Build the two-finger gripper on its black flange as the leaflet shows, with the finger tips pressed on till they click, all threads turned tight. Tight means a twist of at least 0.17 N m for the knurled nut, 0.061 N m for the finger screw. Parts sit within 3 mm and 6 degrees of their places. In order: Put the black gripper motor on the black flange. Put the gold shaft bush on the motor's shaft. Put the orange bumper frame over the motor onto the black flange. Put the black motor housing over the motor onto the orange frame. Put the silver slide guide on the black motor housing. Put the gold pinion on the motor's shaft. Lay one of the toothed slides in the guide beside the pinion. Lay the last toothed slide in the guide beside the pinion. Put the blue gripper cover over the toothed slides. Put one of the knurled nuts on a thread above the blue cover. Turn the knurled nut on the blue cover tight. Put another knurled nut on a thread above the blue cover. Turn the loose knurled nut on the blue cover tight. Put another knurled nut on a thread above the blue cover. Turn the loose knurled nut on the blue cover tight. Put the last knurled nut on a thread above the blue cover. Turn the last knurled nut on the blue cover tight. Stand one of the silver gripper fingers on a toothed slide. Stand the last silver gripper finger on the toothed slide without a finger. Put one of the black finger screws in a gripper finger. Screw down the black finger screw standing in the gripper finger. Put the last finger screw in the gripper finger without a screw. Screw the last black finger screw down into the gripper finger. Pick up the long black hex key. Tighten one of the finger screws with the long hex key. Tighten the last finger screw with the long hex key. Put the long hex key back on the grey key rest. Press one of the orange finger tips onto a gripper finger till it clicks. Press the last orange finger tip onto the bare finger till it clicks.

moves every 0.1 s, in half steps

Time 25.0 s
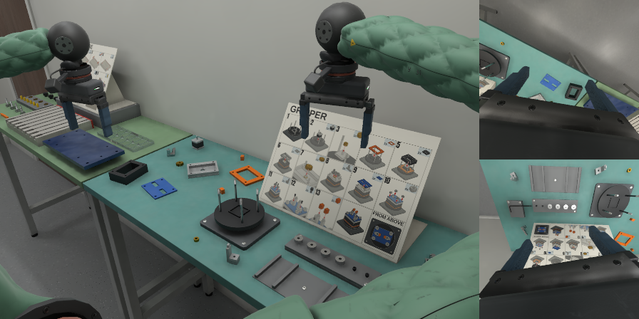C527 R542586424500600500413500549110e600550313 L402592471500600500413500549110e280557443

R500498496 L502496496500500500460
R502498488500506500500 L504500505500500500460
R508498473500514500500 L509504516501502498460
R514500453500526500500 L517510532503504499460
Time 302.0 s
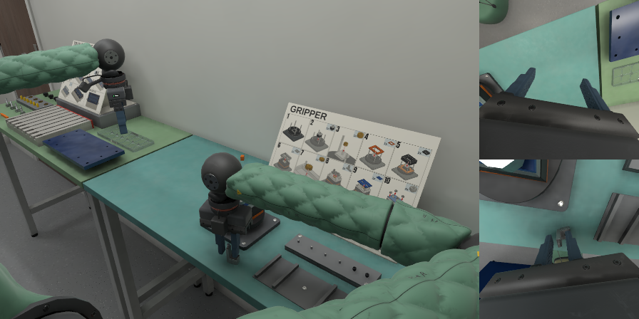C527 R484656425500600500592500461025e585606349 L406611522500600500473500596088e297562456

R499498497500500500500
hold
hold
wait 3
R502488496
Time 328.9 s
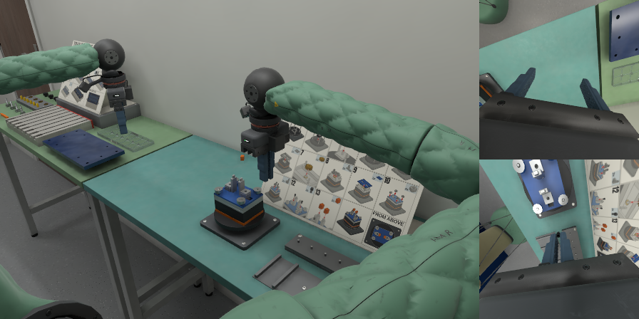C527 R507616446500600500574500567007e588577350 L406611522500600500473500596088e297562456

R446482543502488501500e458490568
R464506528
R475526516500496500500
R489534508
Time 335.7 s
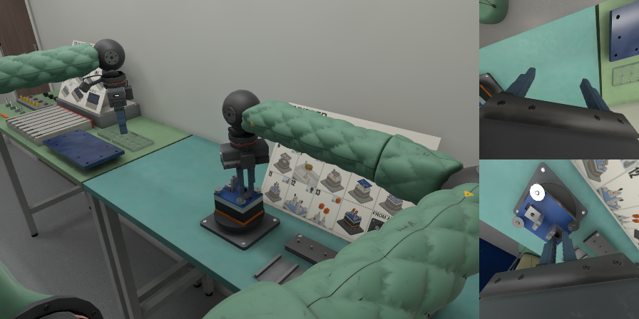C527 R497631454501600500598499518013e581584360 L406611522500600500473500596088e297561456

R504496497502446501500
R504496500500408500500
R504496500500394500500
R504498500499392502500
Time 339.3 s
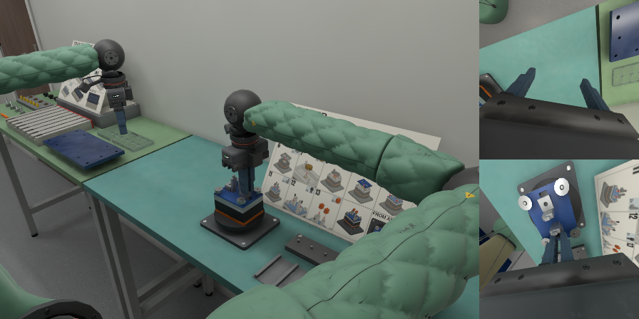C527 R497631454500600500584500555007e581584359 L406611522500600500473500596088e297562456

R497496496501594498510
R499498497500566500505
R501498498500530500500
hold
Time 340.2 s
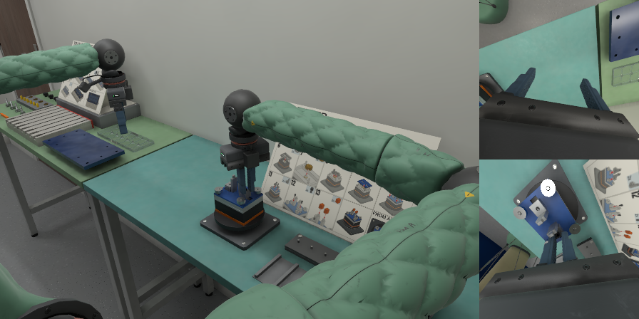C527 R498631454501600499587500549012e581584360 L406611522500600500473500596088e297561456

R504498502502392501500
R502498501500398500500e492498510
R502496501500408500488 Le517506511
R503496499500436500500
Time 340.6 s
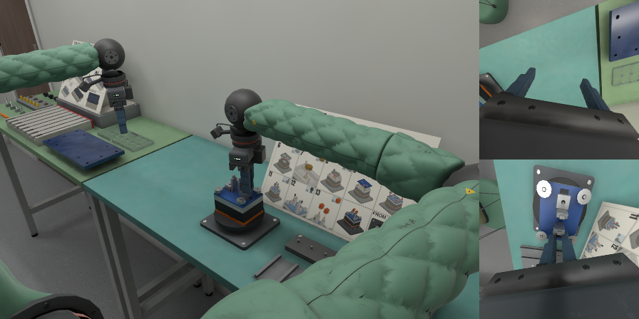C527 R498631455500600500530500596012e581583359 L406610522500600500473500596088e297561456

R501500498500472500500
hold
hold
R500496496500528500500
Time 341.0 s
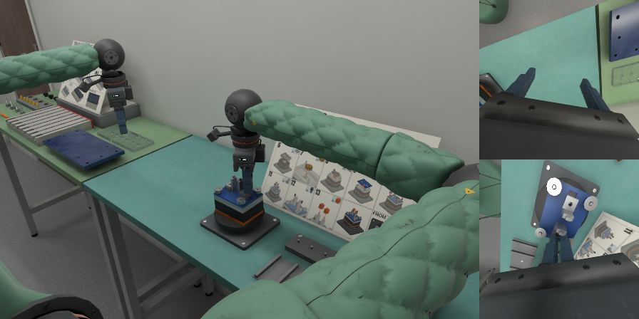C527 R498631455500600500518500598007e581583360 L406611522500600500473500596088e297562456

R499496493500572500500
R498496492500600500500
R498496492500606500500
R497496494503604499500e492506510
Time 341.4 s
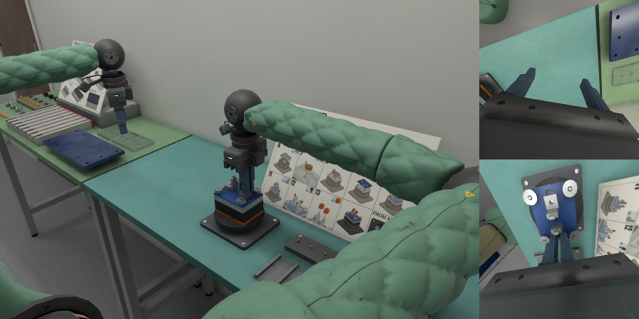C527 R498631454500600499574500568007e581584359 L406611522500600500473500596088e297562456

R497496496501594498500
R499496497500576500510
R501498498500540500505
R503498499501514498500
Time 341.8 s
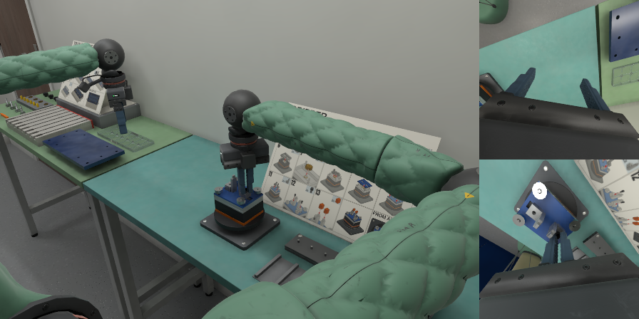C527 R497631453500600499598500522007e581585360 L406611522500600500473500596088e297562456

hold
R502496496503486499500
R502496496502446501500
R505496498500408500500
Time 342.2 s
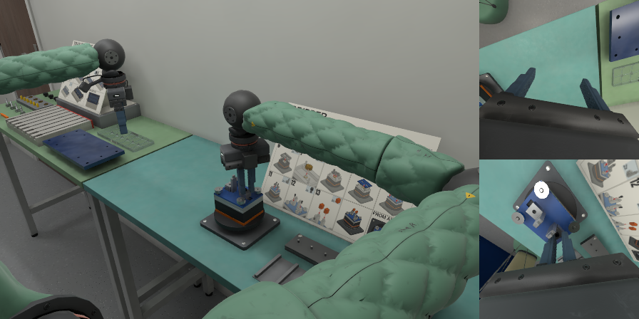C527 R497631454500600500593500536012e581584359 L406611522500600500473500596088e297562456

R504496500500394500500
R504496502500394500500
R504498502500398500500
R502498501499412502488e491498511
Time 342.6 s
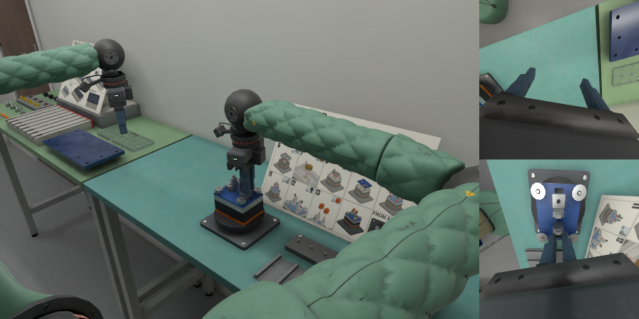C527 R498631455500600500541500591012e581584359 L406611522500600500473500596088e297562456

R501498498499446502500
R501496498500478500500
hold
R499498497500502500500
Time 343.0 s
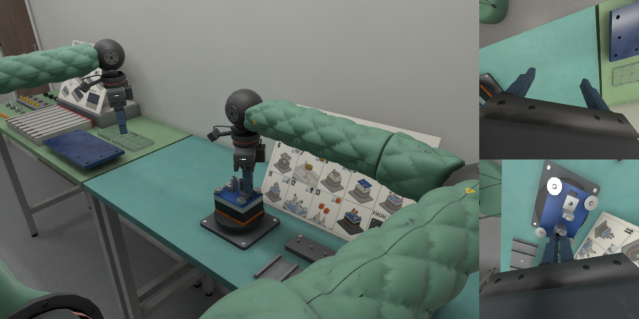C527 R498631455500600500517500598007e581583360 L406611522500600500473500596088e297561456

R500498496500536500500
R499498493500580500500
R498498492501602498500
R497498494501610498500
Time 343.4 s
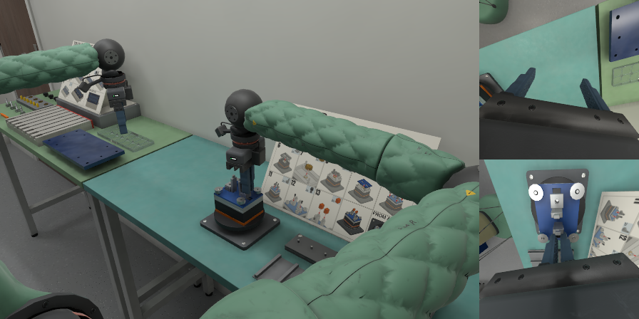C527 R498631454500600500562500578007e581584359 L406611522500600500473500596088e297561456

R498498495503602499500
R497498496503594499500e492506510
R499498497500568500510
R501498498500534500505
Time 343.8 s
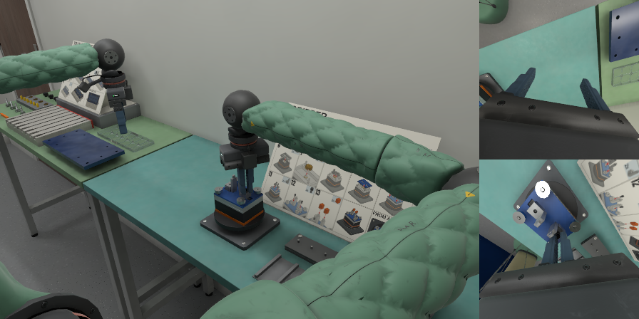C527 R497631453500600500596500528007e581584359 L406611522500600500473500596088e297561456

hold
hold
hold
hold
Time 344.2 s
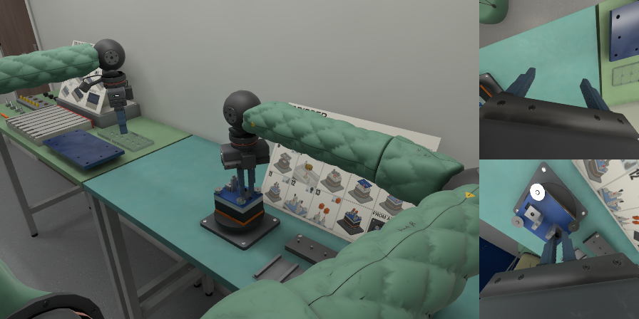C527 R497632454500600500598500520012e581585359 L406611522500600500473500596088e297561456

R502496496500480500500
R504496497500438500500
R504496500500406500500
R504496502500392500500
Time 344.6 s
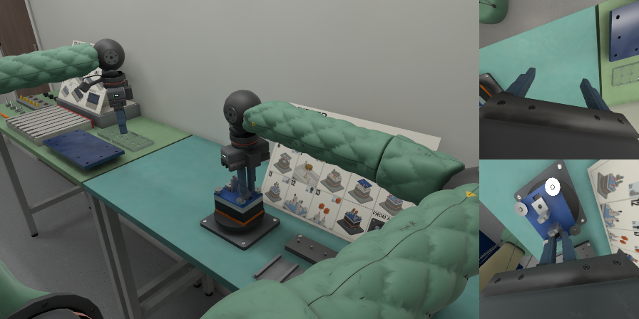C527 R498631454500600500582500557012e581584359 L406611522500600500473500596088e297561456

R504498502500394500500
R504498500500402500500
R503496499499420502488
R501496498499454502500
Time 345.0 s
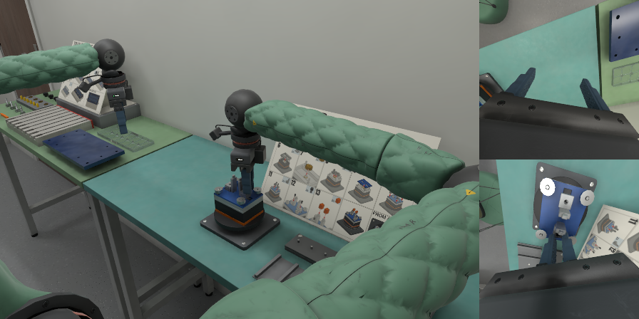C527 R498631455500600500524500597012e581583359 L406611522500600500473500596088e297561456

R501498498500484500500
hold
R499498497500508500500
R498498495502546501500
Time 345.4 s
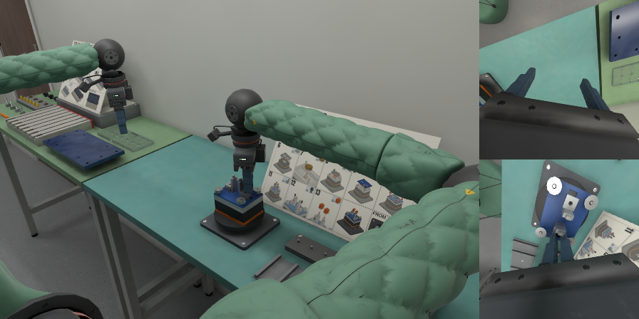C527 R498631455500600499519501598007e581583360 L406611522500600500473500596088e297561456

R499498493503586499500e493504508
R499498493501606498500
R497498494500606500500
R496498495500600500500
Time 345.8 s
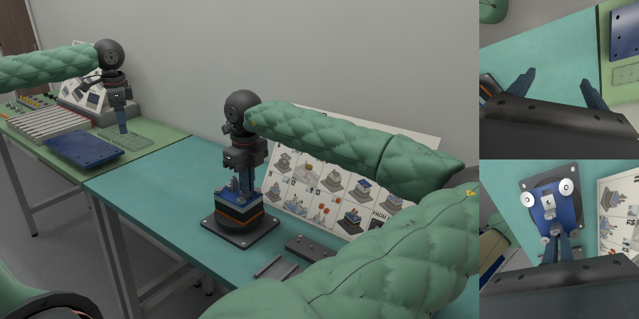C527 R498631454500600500572500569007e581584359 L406611522500600500473500596088e297561456

R497498496501592498510
R499498497501562498505
hold
R501498498500506500500
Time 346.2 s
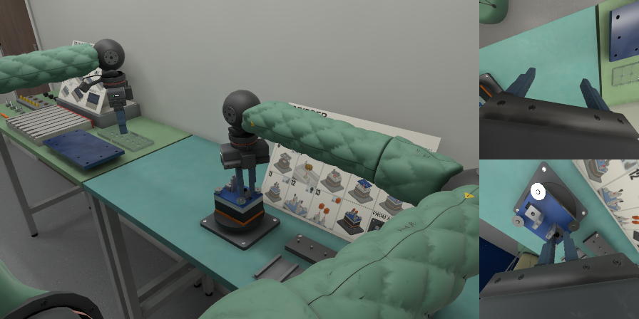C527 R497631454501600500598500520017e581585360 L406611522500600500473500596088e297561456

hold
hold
hold
hold
R504498497502454501500
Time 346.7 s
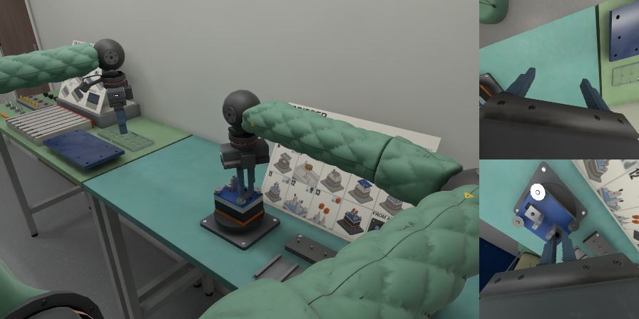C527 R497631454501600500598500520012e581585360 L406611522500600500473500596088e297561456

R505498498500410500500
R504496500500394500500
R504496502500390500500
R504496500500398500500
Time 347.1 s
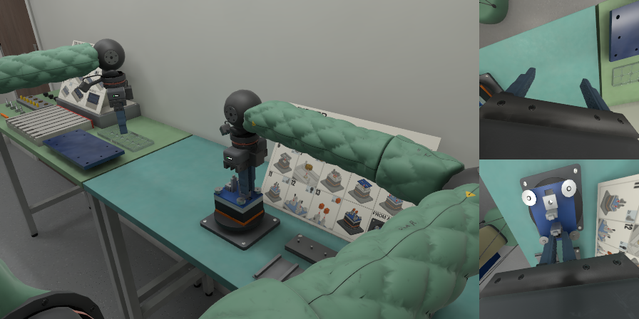C527 R498631454501600500560500580012e581584359 L406611522500600500473500596088e297561456

R502496501499410502488
R502496501499438502500
R501496498500472500500
hold
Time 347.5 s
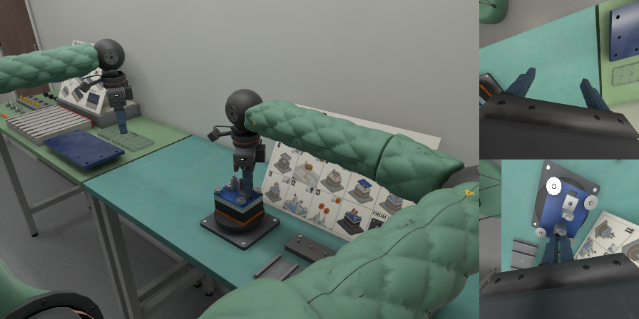C527 R498631455500600499518501598007e581584360 L406611522500600500473500596088e297561456

hold
R500498496502530501500
R498498495502572501500
R498498492500600500500e492506510
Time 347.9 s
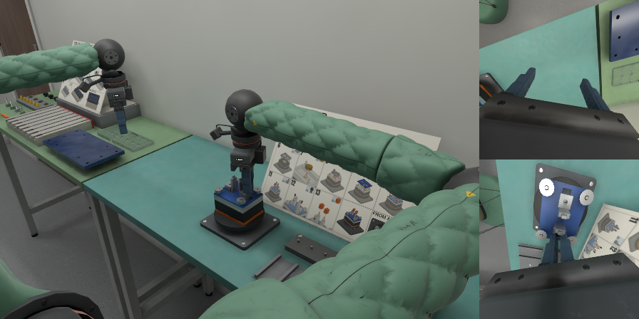C527 R498631454500600500541500591007e581584359 L406611522500600500473500596088e297561456

R497498494500608500500
R497498494501606498500
R498496495501594498500
R499496497501576498510
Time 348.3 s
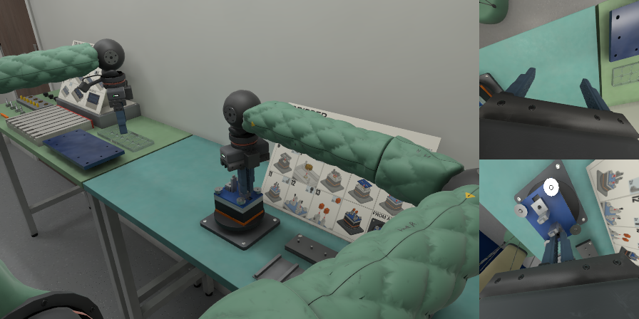C527 R497631454500600500593500538007e581585359 L406611522500600500473500596088e297561456

R501498498500540500505
hold
R502498496500502500500
hold
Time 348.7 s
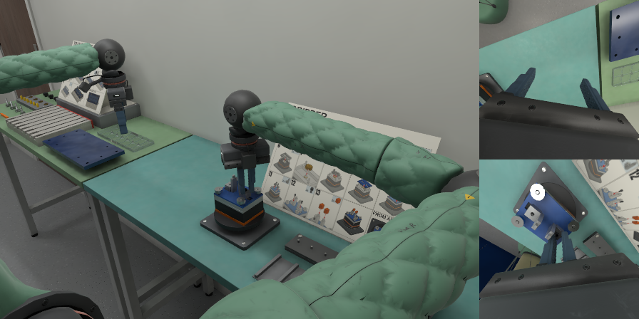C527 R497631454500600500598500520012e581586359 L406611522500600500473500596088e297561456

hold
R499498497501486498500
R503498499500446500500
R505496498500410500500
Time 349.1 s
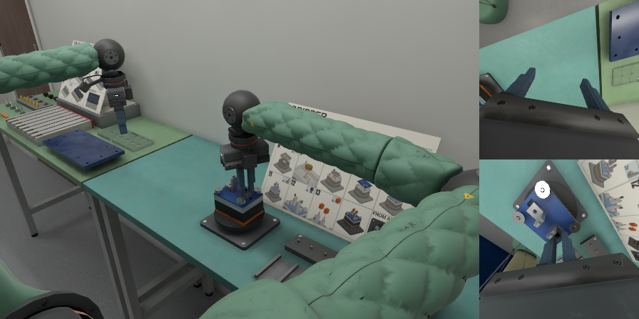C527 R497631454501600500593500537012e581585360 L406611522500600500473500596088e297561456

R505496498502396501500
R504498500499390502500
R504498502499400502500
R501496503500416500488e495494509
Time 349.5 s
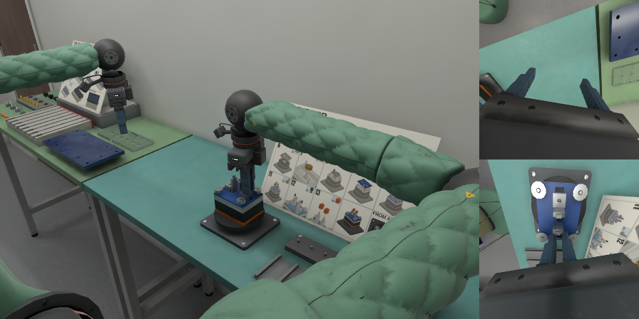C527 R498632454500600499540501592012e581584359 L406611522500600500473500596088e297561456

R500496500500448500500
R501496498500478500500
hold
R500496496502504501500
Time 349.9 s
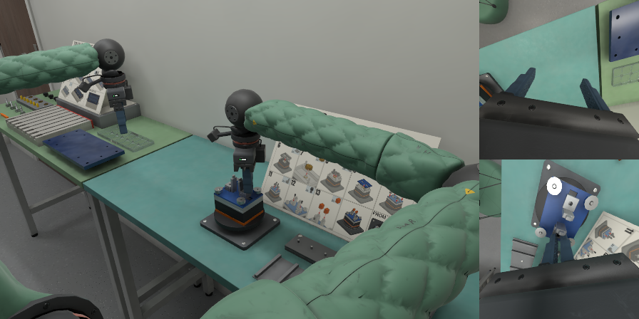C527 R498631455500600499518501598007e581583359 L406611522500600500473500596088e297562456

R498496495502536501500
R499496493500580500500
R499496493501602498500
R497496494501608498500
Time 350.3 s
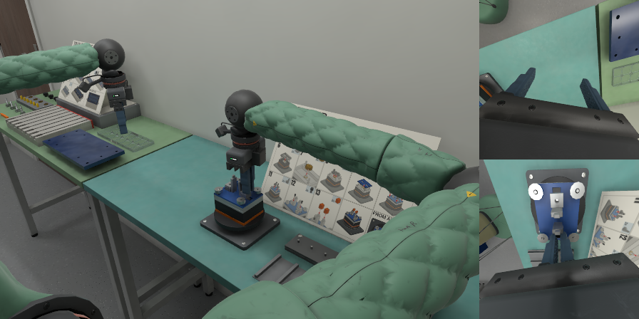C527 R498631454500600500554500584007e581584359 L406611522500600500473500596088e297562456

R496496495500602500500
R497496496500592500500
R499496497501568498510
R501498498503536499506
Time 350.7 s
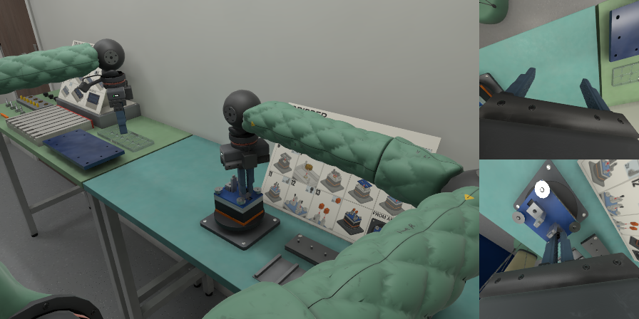C527 R497631454500600499597500524013e581585360 L406611522500600500473500596088e297562456

hold
R500498496500500500500
hold
hold
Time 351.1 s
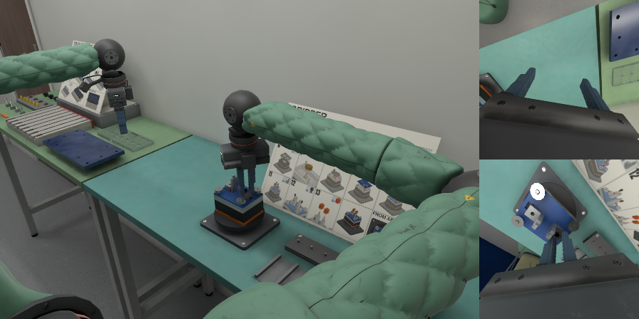C527 R497631454500600500598500520013e581586359 L406611522500600500473500596088e297562456

R501496498500480500500
R504496497500436500500
R505498498500404500500
R504498500500394500500e493496508
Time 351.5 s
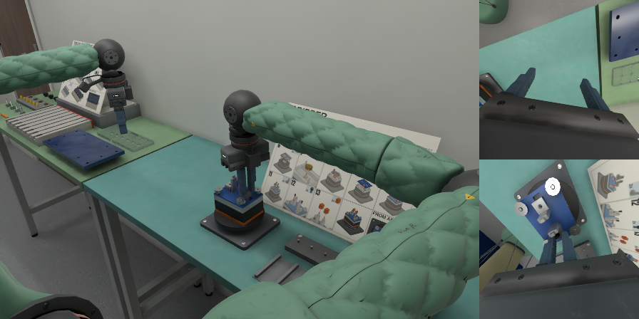C527 R498631454501600500582500557013e581585359 L406611522500600500473500596088e297562456

R504496502500394500500
R504496502499404502500
R503500499499422502487
R501496498502454501500
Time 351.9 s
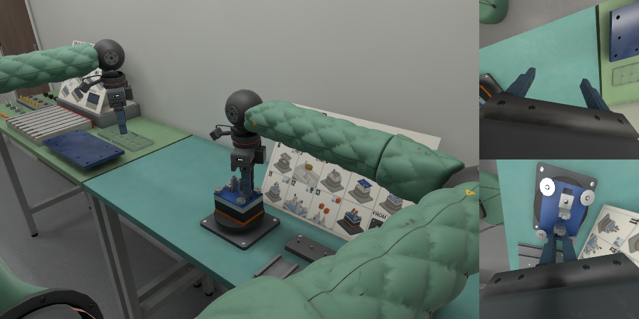C527 R498632455500600499531501595013e581584359 L406611522500600500473500596088e297561456

R501496498
R501496498500498500500
R499496497500508500500
R498496495500546500500
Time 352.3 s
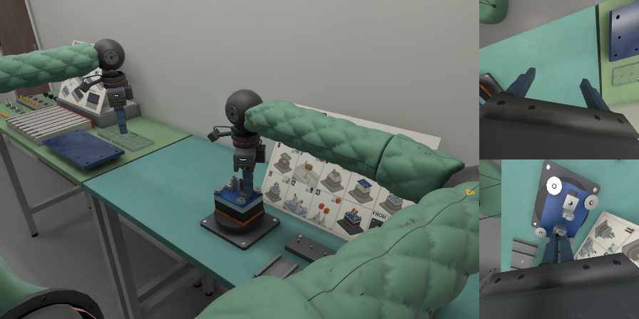C527 R498631455500600500518500598007e581584359 L406611522500600500473500596088e297561456

R499496493500586500500
R499498493500604500500
R497498494501608498500e492508510
R497498494501600498500
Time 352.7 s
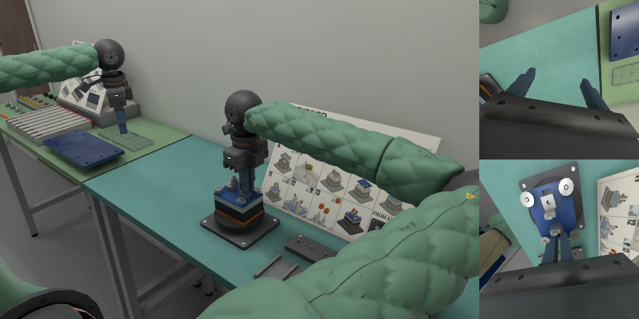C527 R498631454500600499572501569007e581585359 L406611522500600500473500596088e297560456

R497496496501590498510
R499496497501560498506
R501496498501526498500
R502498496502506501500
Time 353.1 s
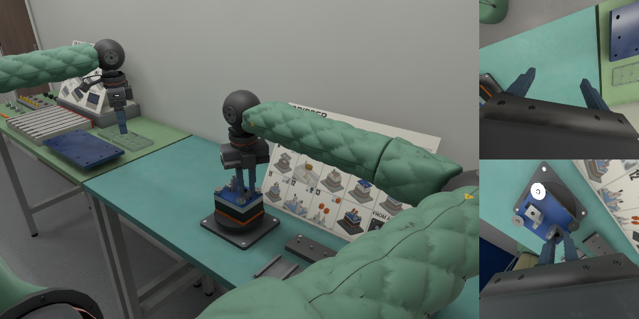C527 R497631454501600500598499521017e581586359 L406611522500600500473500596088e297560456

hold
R500498496500500500500
R499496497
hold
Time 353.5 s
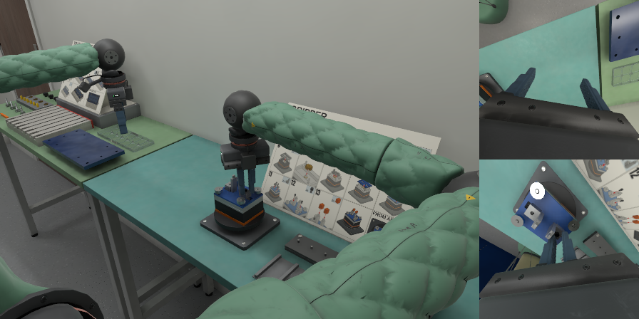C527 R497631453500600500598500520013e581586359 L406611522500600500473500596088e297560456

hold
R501498498500492500500
R504498497500454500500
R504496497500414500500
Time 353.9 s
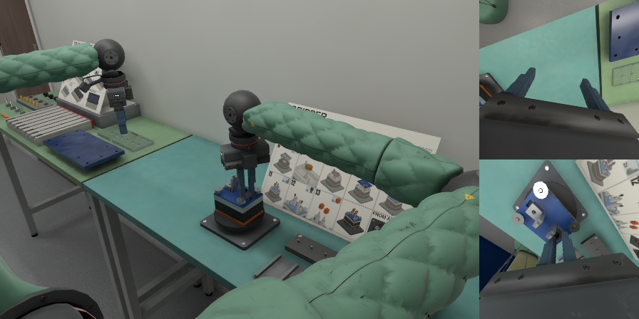C527 R497632454500600500594500534013e581585359 L406611522500600500473500596088e297560456

R504496500500396500500
R504498502500392500500
R504498502499400502500
R502496501499410502487
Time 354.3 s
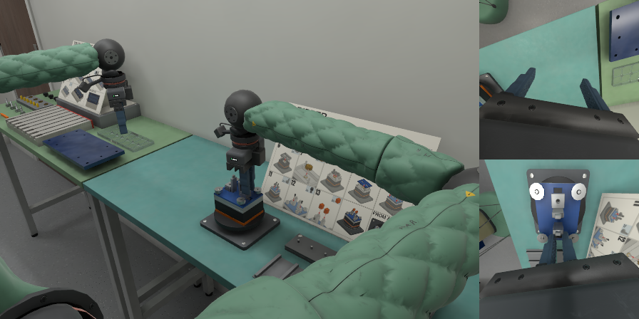C527 R498632454500600500543500590013e581584359 L406611522500600500473500596088e297560456

R501496498500438500500e496498507
R501498498502474501500
hold
R501496498500500500500
